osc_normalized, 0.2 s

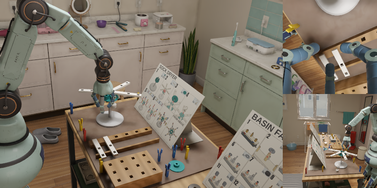R 407 12 177, 2 8 -100, 56 -83 -6, 42, tips 0 -29 146, 25 14 146, -25 15 147. Base. Camera 5 -1126 910, 41 78 -48, 90 -44 6

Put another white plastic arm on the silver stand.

[-0.007, -0.228, -0.166, 0.004, -0.030, 0.521, 0.41, 0.000, 0.000, 0.000, 0.000, 0.000, 0.000, 0.000, 0.000, 0.000, 0.000, 0.000, 0.000]
